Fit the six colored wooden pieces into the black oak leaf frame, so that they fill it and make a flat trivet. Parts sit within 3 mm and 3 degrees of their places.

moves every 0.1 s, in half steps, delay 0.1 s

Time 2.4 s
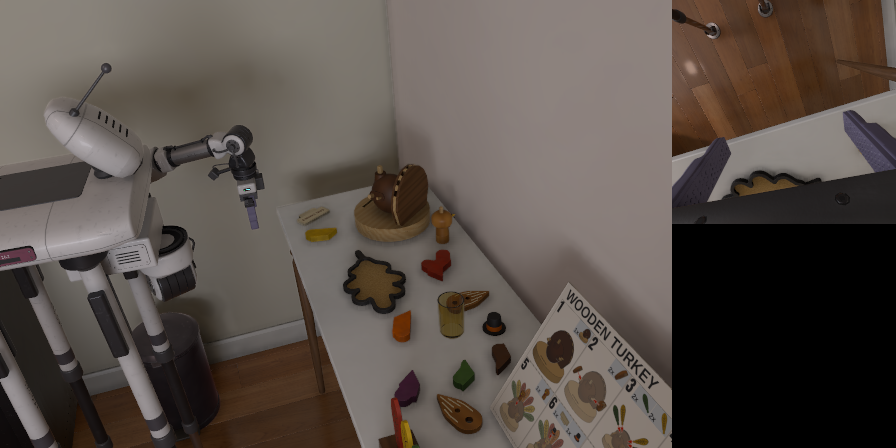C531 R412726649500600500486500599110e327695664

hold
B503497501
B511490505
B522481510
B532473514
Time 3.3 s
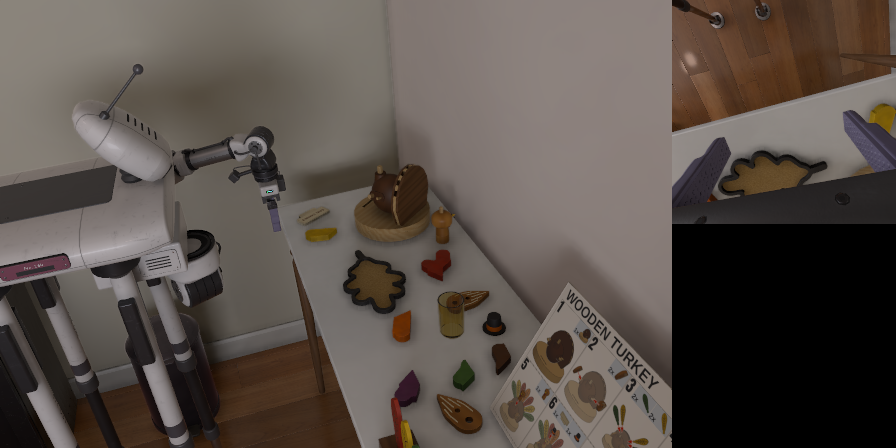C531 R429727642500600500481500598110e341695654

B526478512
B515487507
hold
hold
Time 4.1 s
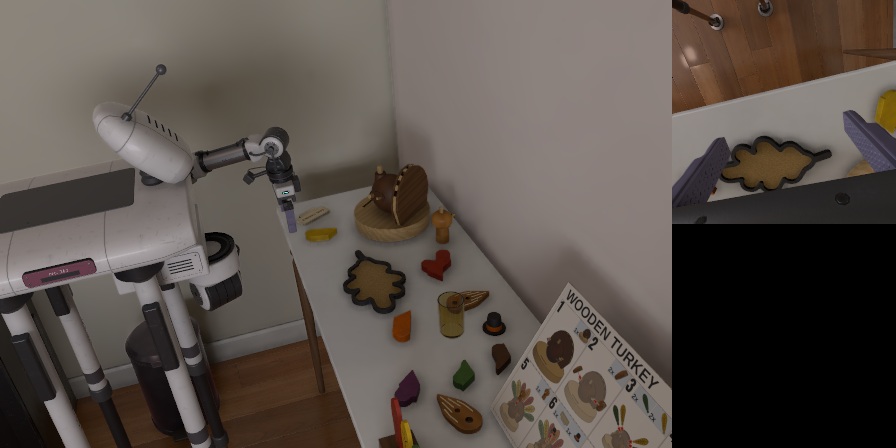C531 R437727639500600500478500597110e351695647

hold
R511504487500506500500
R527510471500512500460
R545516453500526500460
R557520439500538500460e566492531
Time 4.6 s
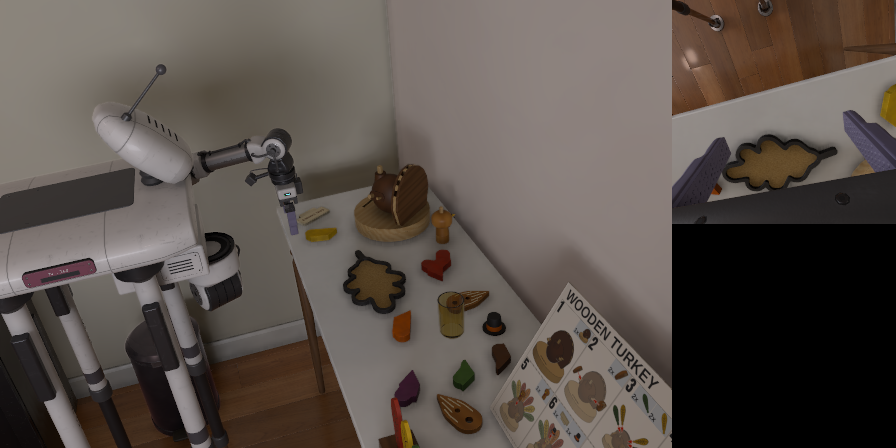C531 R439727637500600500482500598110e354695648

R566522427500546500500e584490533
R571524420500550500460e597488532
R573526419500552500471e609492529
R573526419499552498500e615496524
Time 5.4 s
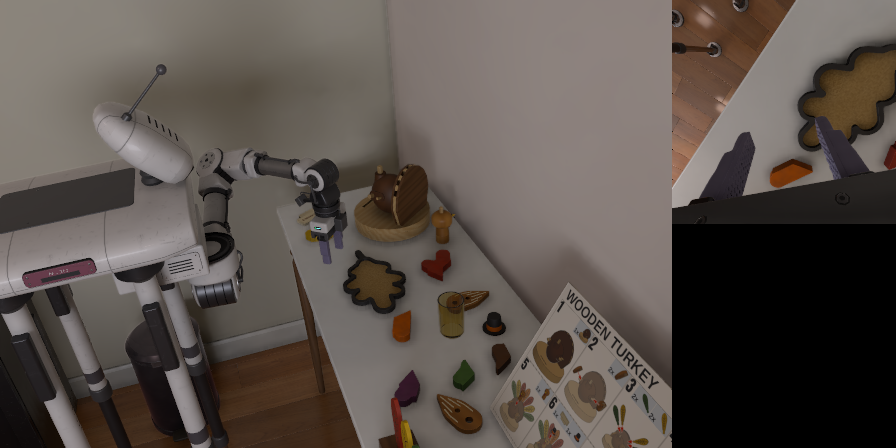C531 R468737606500600500548500588060e396691658

R573526419499552498500e623508482
R573526419499552498500e621512474
R571526420500550500500e618514464
R573528419500550500500e614516457
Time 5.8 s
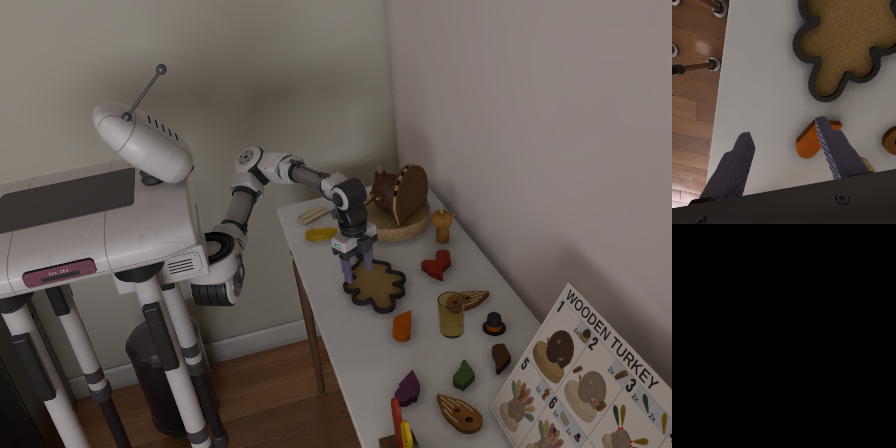C531 R484743589500600500577500563060e423692654

R574526420499552498500e608520451
R574526420499552498500e601522446
R572528421499552498500e595526440
R574528420500552500500e591526434
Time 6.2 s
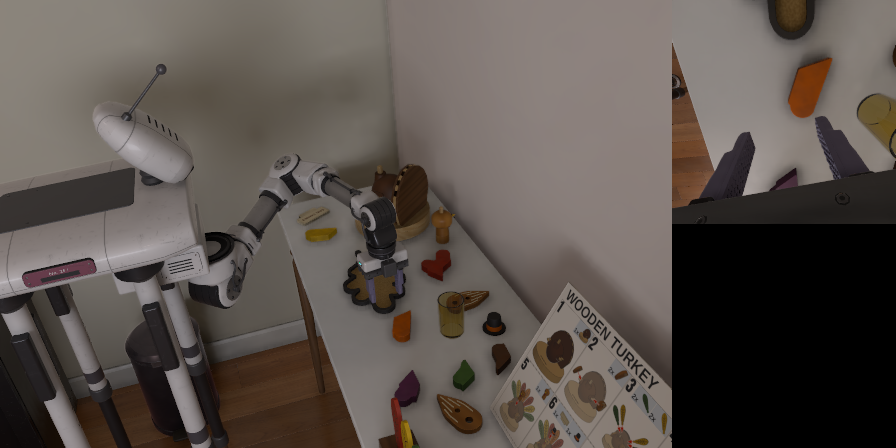C531 R499748573499600500595501531060e446696644

R574526420500552500500e585528430
R574526420499552498500e577528425
R572526421499550498500e571528422
R572528421499550498500e566530418
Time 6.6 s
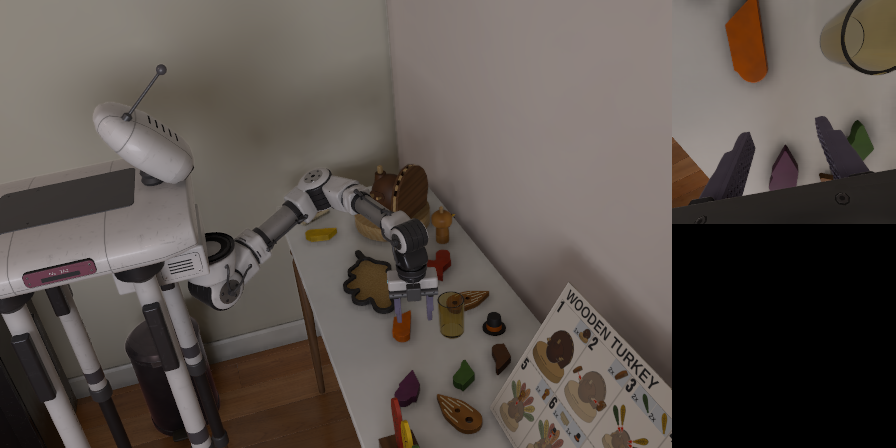C531 R514754556499600500600501493060e464702629

R575528422501552497500e559530415
R572532424502552499500e551530413
R563538433500546500500e542532420
R552546447500540500500e530534436
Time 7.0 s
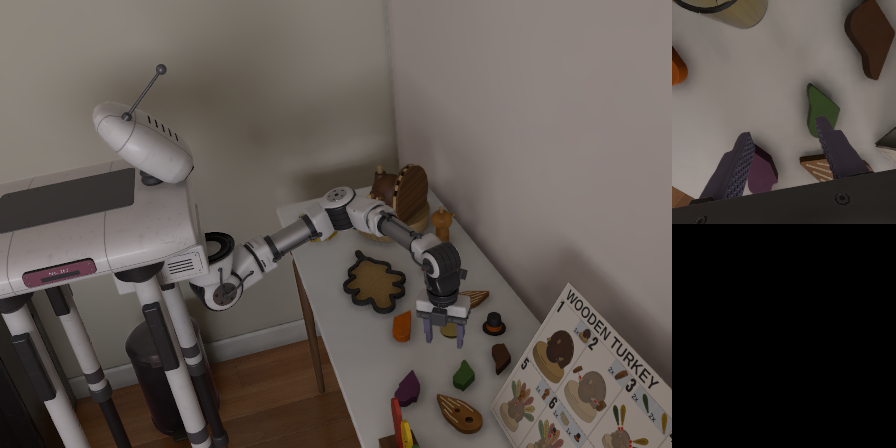C531 R530760539500600500590501457060e477708611

R535544468499528498500e519528461
R517538486499516498500
R506522499
hold
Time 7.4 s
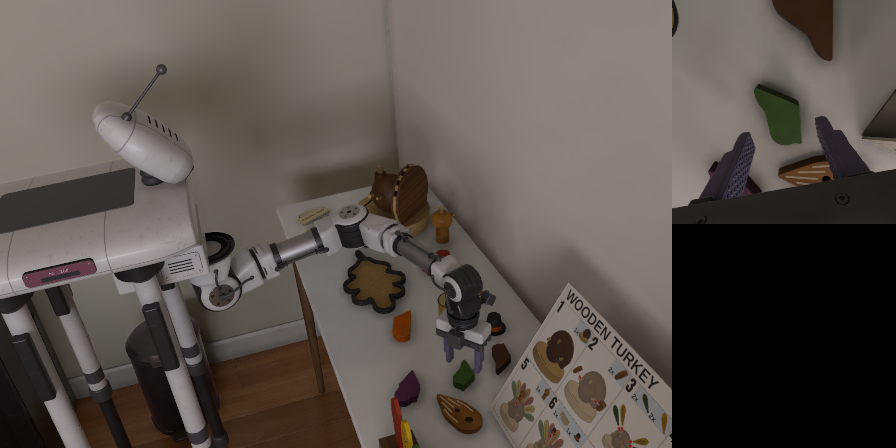C531 R537768531500600500579500439060e482714601

hold
hold
R500500500
hold
R501506502
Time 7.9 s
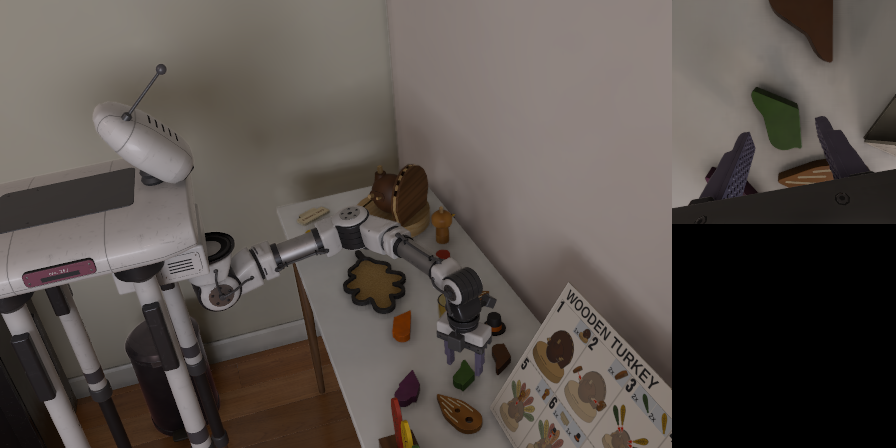C531 R538769531500600500579500439060e482714601

R505516509
R506524510
R503530505
R500528500498500501460
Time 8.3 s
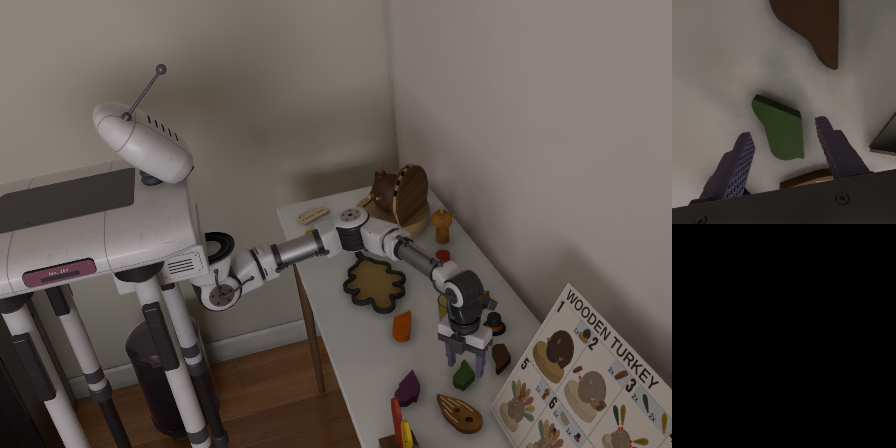C531 R538773533500600500579500439060e482716602

R500520500498500501460
R501512502500500500460
R500506500502500499460
R499502498500500500461
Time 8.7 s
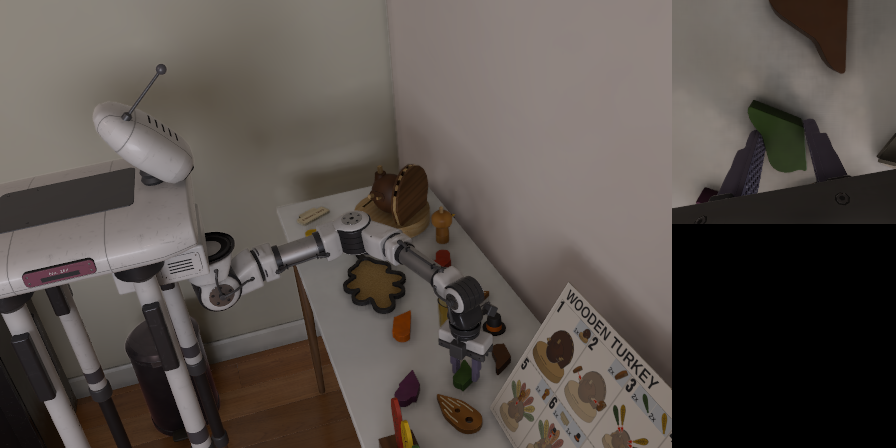C531 R538777533500600500579500439038e482719603

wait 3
R500502500
hold
hold
R500484500e499484498
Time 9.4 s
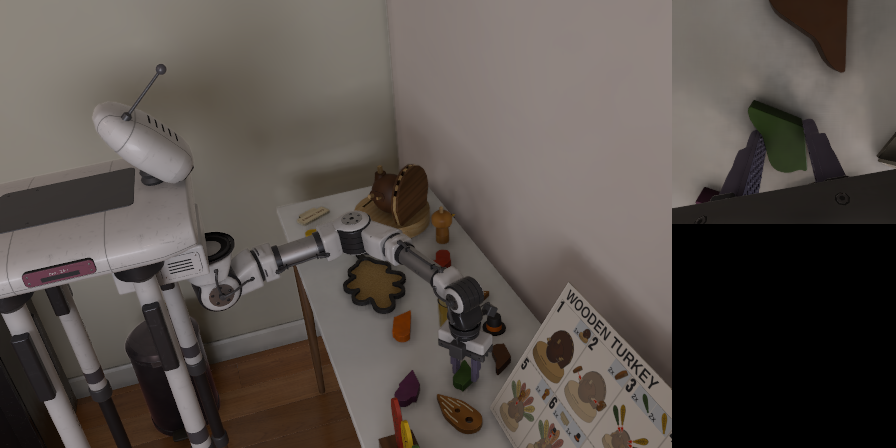C531 R538777533500600500579500439037e482719602

R498464504
R487442517
R472434535
R454444557e470466564
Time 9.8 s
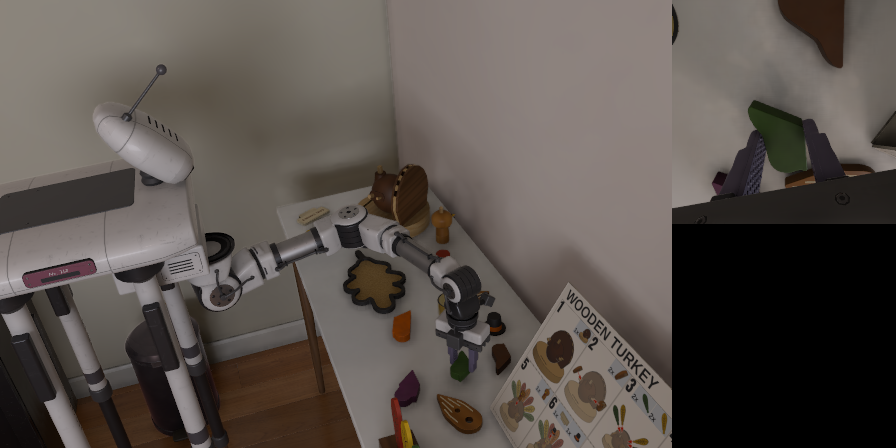C531 R536768535500600499579500439037e481715604

R440462572e459474581
R430480579e449484592
R427492581e444490590
R428498583501502502500e438496589
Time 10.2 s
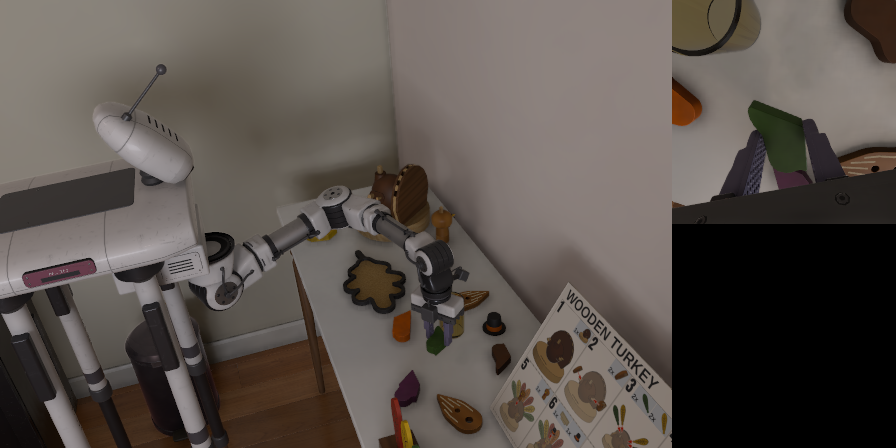C531 R523761549500600500579500439037e473710620

R429498585e433500585
R431498588e429502580
R434498589498502501500e421504578
R440498592e416506574
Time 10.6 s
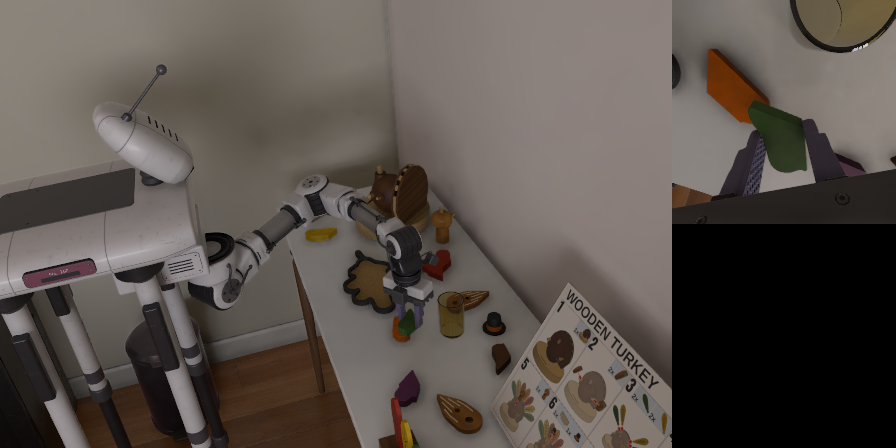C531 R509761567500600500578500438037e459709638

R444500595e412508567
R450498598e409512562
R454498600e406512554
R460498602501502502500e407510547
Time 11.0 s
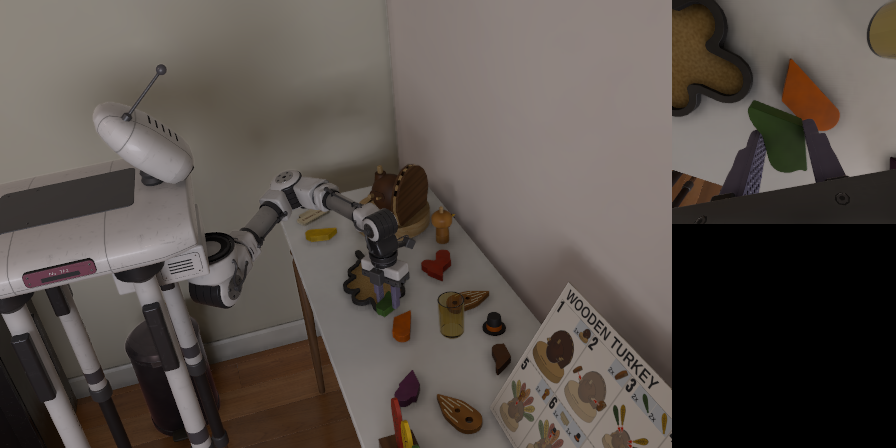C531 R497761587500600499578499437037e440711653

R464500602e409510539
R470500605e411514533
R474498607e414514527
R477498608e420516521
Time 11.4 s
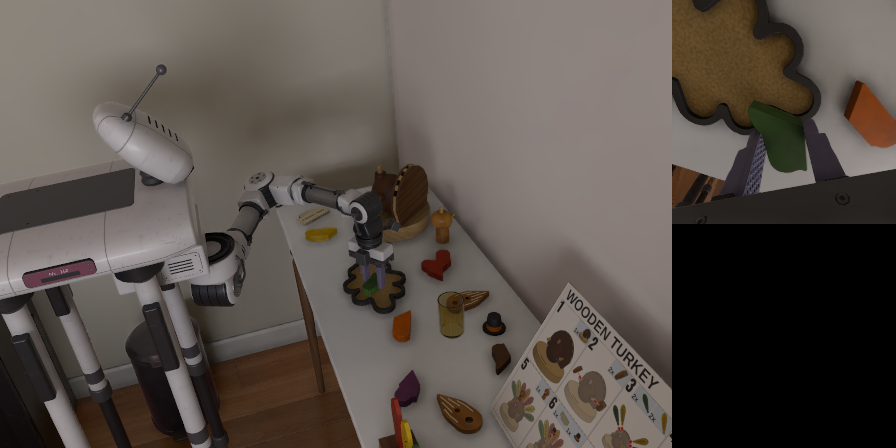C531 R490761609500600500577500437037e421714661

R480500609500502500500e426514515
R481502608e434514510
R480504606e441512506
R483512598e447516505
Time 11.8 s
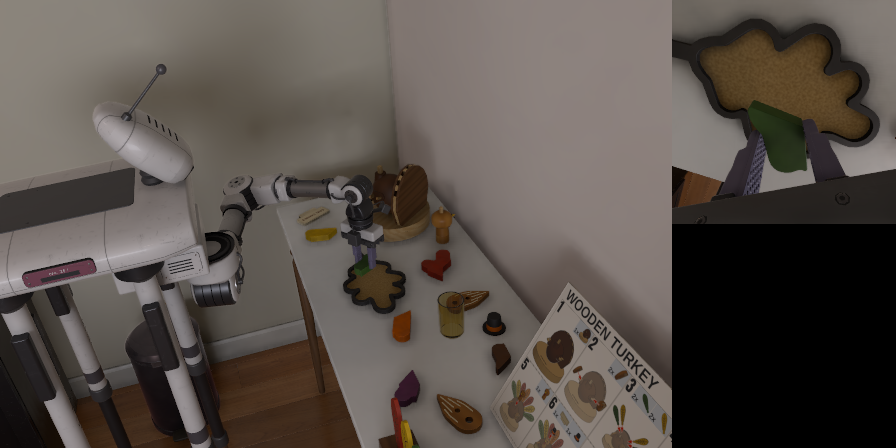C531 R485761631500600499577499436037e405717665

R485518585e458518503
R491526556503502501500e476518502
R495528528e485514502
R499520510
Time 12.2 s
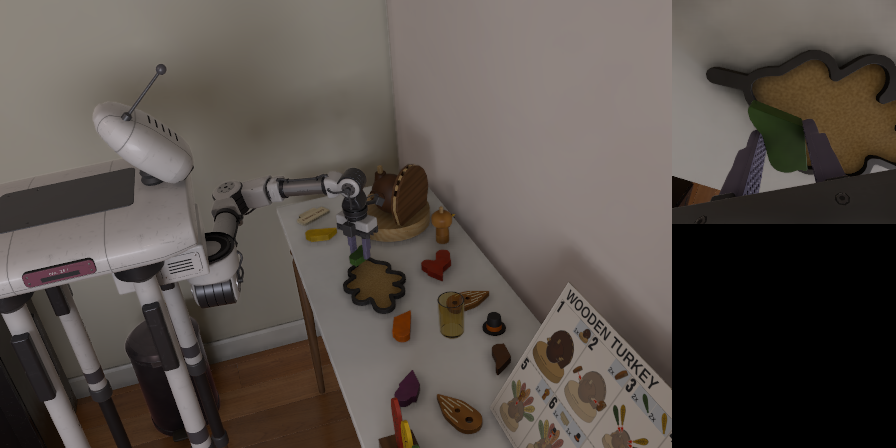C531 R482765646500600500576500435037e396720665

R499506503
hold
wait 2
R501502502
R502504503
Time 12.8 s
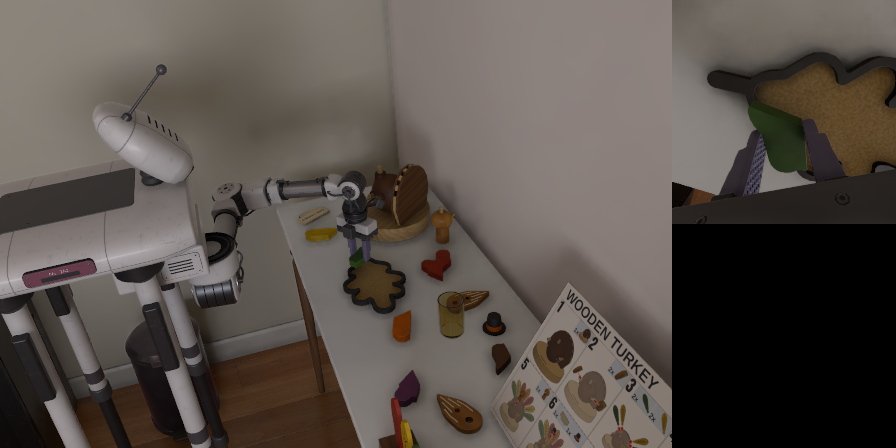C531 R482767647500600500576500435037e396721665

R502508503
R502512503
R501518502
R500520500
